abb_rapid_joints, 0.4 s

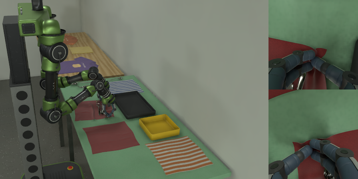R joints -22 -14 125 -19 -75 -152, 411 -127 17, 1 0 -100, -99 13 -1, 0, tips 0 -10 146, 12 3 147, -12 2 147. L joints -22 -10 120 -12 -72 -162, 435 98 14, 0 -1 -100, 100 -7 0, 0, tips 0 5 141, 12 -6 143, -12 -7 144. Torso joints 637. Base. Camera -42 -1776 1014, 32 84 -43, 94 -35 3
T_ROB_R: MoveAbsJ [-21.7,-14.1,124.5,-19.2,-74.8,-151.5], vmax, fine, tool0;
T_ROB_R: g_MoveTo 0.0;
T_ROB_R: Set_thumb [0.0,-10.3,145.5];
T_ROB_R: Set_index [11.5,2.7,146.9];
T_ROB_R: Set_middle [-11.5,1.6,146.9];
T_ROB_L: MoveAbsJ [-22.3,-9.9,120.3,-11.9,-72.0,-161.9], vmax, fine, tool0;
T_ROB_L: g_MoveTo 0.0;
T_ROB_L: Set_thumb [0.0,5.2,141.4];
T_ROB_L: Set_index [11.5,-5.6,143.5];
T_ROB_L: Set_middle [-11.5,-6.8,143.9];
Set_torso [637.0];
Set_base [0.0,0.0,0.0];

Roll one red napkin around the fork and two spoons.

T_ROB_R: MoveAbsJ [-21.6,-14.1,124.1,-19.2,-74.5,-151.5], vmax, fine, tool0;
T_ROB_R: Set_thumb [0.0,8.2,137.4];
T_ROB_R: Set_index [11.5,-7.8,140.5];
T_ROB_R: Set_middle [-11.5,-8.7,140.6];
T_ROB_L: MoveAbsJ [-22.3,-10.0,120.1,-11.9,-71.9,-161.9], vmax, fine, tool0;
T_ROB_L: Set_thumb [0.0,-1.1,138.8];
T_ROB_L: Set_index [11.5,-1.5,141.9];
T_ROB_L: Set_middle [-11.5,-1.5,141.7];
Set_base [0.0,-0.1,0.0];
